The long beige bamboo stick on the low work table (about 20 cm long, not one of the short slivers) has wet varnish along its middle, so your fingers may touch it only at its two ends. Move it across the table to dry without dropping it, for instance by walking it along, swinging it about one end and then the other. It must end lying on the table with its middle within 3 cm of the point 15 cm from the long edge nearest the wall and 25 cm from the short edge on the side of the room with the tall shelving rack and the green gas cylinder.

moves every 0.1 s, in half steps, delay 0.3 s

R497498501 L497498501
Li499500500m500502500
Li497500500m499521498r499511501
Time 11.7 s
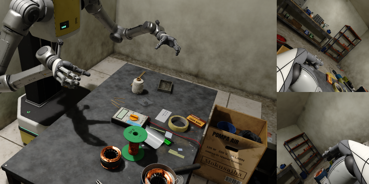C533 R458624458596519477482476405104t509490633i525612635m507613635r489613631e342669497 L557639585472520406404502529104t509510633i525388635m507387635r489387631e479663688

L500498500i494500500m498547484r499545493
Li493500500m500557458r500563468
Lm501540454r501552444
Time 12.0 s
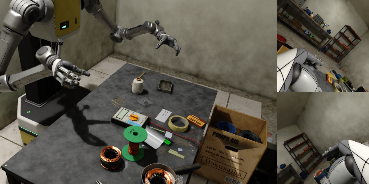C533 R457624458596519477482476405104t509490633i525612635m507613635r489613631e341669497 L557639585472520406404502529104t509510633i525387635m507388635r489387631e479664688

Lm502516468r502523451
hold
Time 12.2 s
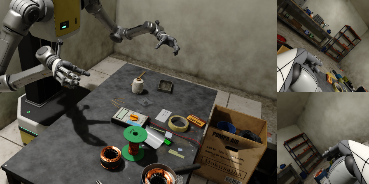C533 R457624458596519477482476405104t509490633i525612635m507613635r489613631e341669497 L557639585472520406404502529094t509510633i522388635m505413631r488406632e479663688

Lm500501493r500500492
Lt500498501i499501500
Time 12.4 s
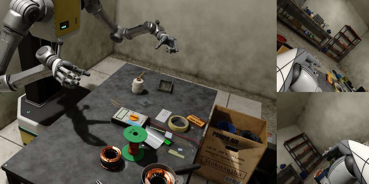C533 R458624458596519477482476405104t509490633i525612635m507613635r489613631e341669497 L557639585472520406404502529075t509510633i517388635m506449596r488453598e479663688

L495500502503500499500t501494501i500504501m500500497
L491502508505502498500t502491501i500507501
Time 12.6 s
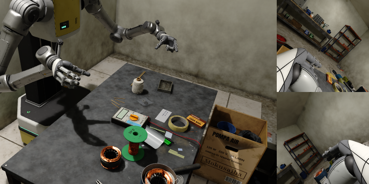C533 R458624458596519477482476405104t509490633i525612635m507613635r489613631e341669497 L557639585472520406404502529073t509510633i517389635m507453585r489457574e479663688

L483504513510502495500t502490500i500507499
L473506518517504493500i500504499
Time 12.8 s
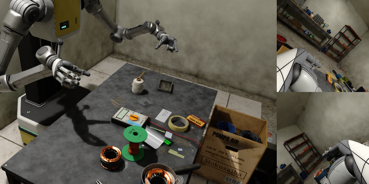C533 R458624458596519477482476405104t509490633i525612635m507613635r489613631e341669497 L557639585472520406404502529072t509510633i517390635m506453581r489457572e479663688

L462512525526504492500i500503498
L454516531531506490500t501498499i500504499
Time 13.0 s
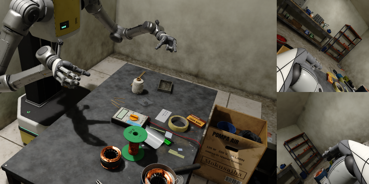C533 R458624458596519477482476405104t509490633i525612635m507613635r489613631e341669497 L556640586472522407404502529064t509505634i517397637m507453580r489457572e479663689

L448520533534506486500t501495499i500507496
L446524534536508487500t502491496i500509493
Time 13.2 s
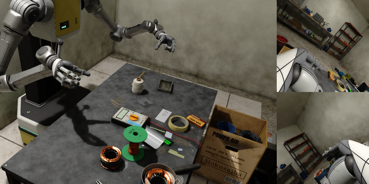C533 R458624458596519477482476405104t509490633i525612635m507613635r489613631e341669497 L554641588471528408405503530054t511498635i517401636m507453580r489457572e478662691

L448534535536508487500t502490493i499510490
L448546533536508489500t503490490i500510492
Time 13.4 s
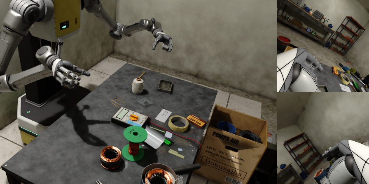C533 R458624458596519477482476405104t509490633i525612635m507613635r489613631e341669497 L548644592471542414406503533052t511497634i517405635m507453580r489457572e476658699

L452558530531506490500t502491492i500510495
L454570529529506491500t502490495i501509498
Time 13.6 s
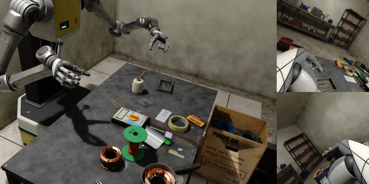C533 R457624458596519477482476405104t509490633i525612635m507613635r489613631e341669497 L544646595472551419406503535045t512492633i517410632m507453580r489457572e476657702

L460572524524506491500t501492499i500503500
L468564521520504492500t501495500i500503500
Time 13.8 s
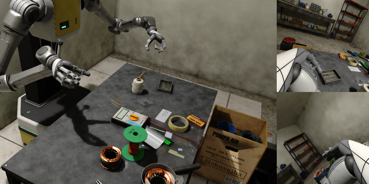C533 R458624458596519477482476405104t509490633i525612635m507613635r489613631e341669497 L537653599472565429407502538032t514483625i516419624m507453580r489457572e472654708

L476548515515504494500t500500502i500501500
L482532511510502497500t499498501i502511496m500500498r500499498
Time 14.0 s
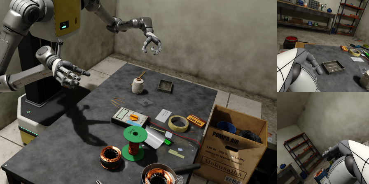C533 R458624458596519477482476405104t509490633i525612635m507613635r489613631e341669497 L534659602473570434408501539025t515479622i517423623m507453580r489457572e470654709

L492516506506502500500t499505499i500501500m501500500r500499500
L495506502t500502499m500500501
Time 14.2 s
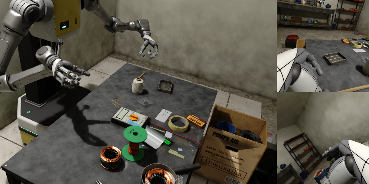C533 R458624458596519477482476405104t509490633i525612635m507613635r489613631e341669497 L531666604474576440409501540021t515475622i517424624m507453580r489457572e467655711

L499500502500500500500t500498499i499495502m500500501r500500501
L497498501
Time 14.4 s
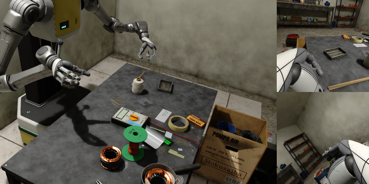C533 R458624458596519477482476405104t509490633i525612635m507613635r489613631e342669497 L529670605475578443409501541019t515475624i518427623m507453580r489457571e465655712

hold
L499502496
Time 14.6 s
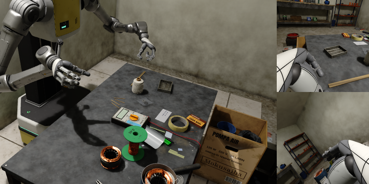C533 R458624458596519477482476405104t509490633i525612635m507613635r489613631e342669497 L528671606474579444409500542022t515478622i518427623m507453580r489456571e465655712

L499508489t500499500
L501520477
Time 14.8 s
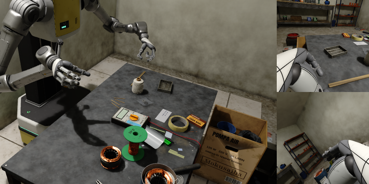C533 R458624458596519477482476405104t509490633i525612635m507613635r489613631e342669497 L528671606474579444409500541019t516475622i517426624m507453580r489456572e464655712

L501532466
L502540458
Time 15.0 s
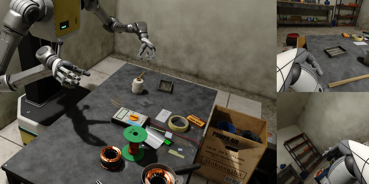C533 R458624458596519477482476405104t509490633i525612635m507613635r489613631e342669497 L528671605474579444409500541019t516474622i517426624m507453580r489456572e464655712

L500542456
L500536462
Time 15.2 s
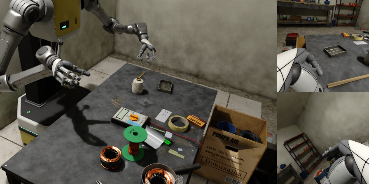C533 R458624458596519477482476405104t509490633i525612635m507613635r489613631e342669497 L529673603474579444409500541018t516473622i517426624m507453580r489456572e465657710

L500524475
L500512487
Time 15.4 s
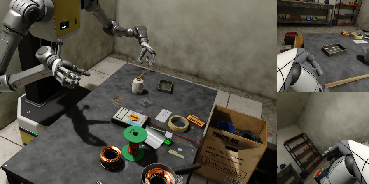C533 R458624458596519477482476405104t509490633i525612635m507613635r489613631e342669497 L529677599474579444409500542018t516473622i517426624m507453580r489456572e465660706

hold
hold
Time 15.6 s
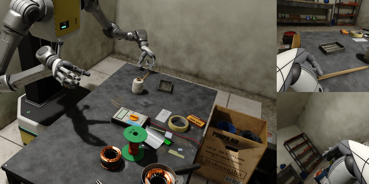C533 R458624458596519477482476405104t509490633i525612635m507613635r489613631e342669497 L529682595474579444409500542018t516473622i517426624m507453580r489456572e465664701

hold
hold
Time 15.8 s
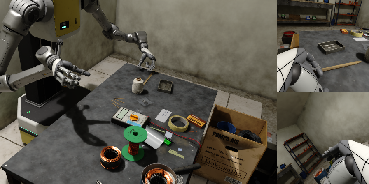C533 R458624458596519477482476405104t509490633i525612635m507613635r489613631e342669497 L529683593474579444409500542018t516473622i517426624m507453580r489456572e465665700

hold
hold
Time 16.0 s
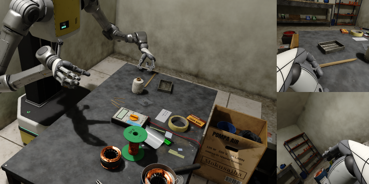C533 R458624458596519477482476405104t509490633i525612635m507613635r489613631e341669497 L529683593474579444409500542018t516473622i517426624m507453580r489456572e465665700

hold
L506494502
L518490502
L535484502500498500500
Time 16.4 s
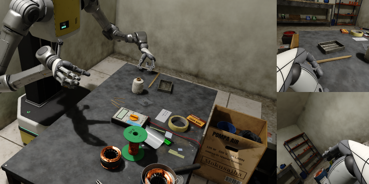C533 R458624458596519477482476405104t509490633i525612635m507613635r489613631e341669497 L529683593474579444409500541018t516473622i517426624m507453580r489456572e465665700

L549482500500496500500
L559486499
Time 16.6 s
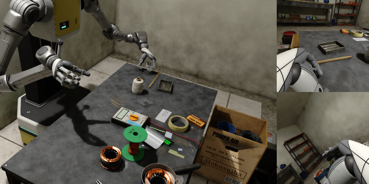C533 R457624458596519477482476405104t509490633i525612635m507613635r489613631e341669497 L530683593474579444409500541018t516473622i517426624m507453580r489456572e465665700

L566494499501496498500
L563506501501496498500
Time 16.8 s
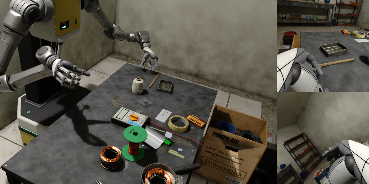C533 R458624458596519477482476405104t509490633i525612635m507613635r489613631e341669497 L534681593475579443409500541018t516473622i517426624m507453580r489456572e468664699

L557512501500496500500
L542512502500496500500
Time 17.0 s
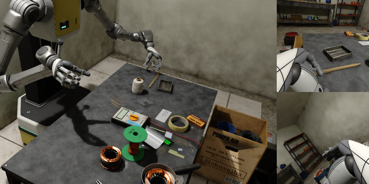C533 R458624458596519477482476405104t509490633i525612635m507613635r489613631e342669497 L543680593476579443408500540018t516473622i517426624m507453580r489456572e474661697

L527508501
hold
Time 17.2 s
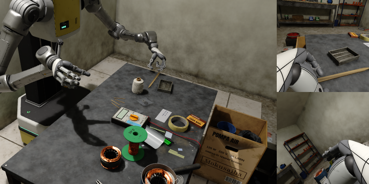C533 R458624458596519477482476405104t509490633i525612635m507613635r489613631e342669497 L547681593476579443408500539018t516473622i517426624m507453580r489456572e476661696

L502500501
hold
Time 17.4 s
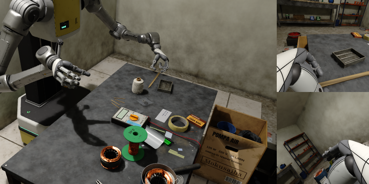C533 R458624458596519477482476405104t509490633i525612635m507613635r489613631e341669497 L552683593477579443407500537018t516473622i517426624m507453580r489456572e479660694

hold
L497506497
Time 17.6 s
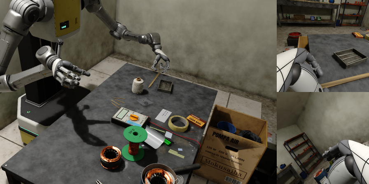C533 R458624458596519477482476405104t509490633i525612635m507613635r489613631e341669497 L552683593477579443407500537018t516473622i517426624m507453580r489456572e479660694

L498512495
L498516495
L497514497
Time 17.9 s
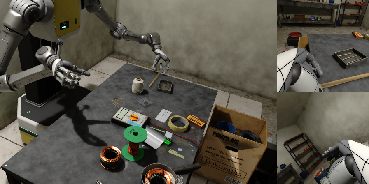C533 R457624458596519477482476405104t509490633i525612635m507613635r489613631e341669497 L552684593477579443407500537018t516473622i517426624m507453580r489456572e479661693

L498512499
L498508499
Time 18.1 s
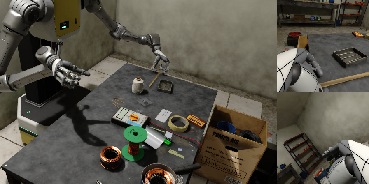C533 R458624458596519477482476405104t509490633i525612635m507613635r489613631e341669497 L552685592477579443407500537018t516473622i517426624m507453580r489456572e478661693

hold
R500500500
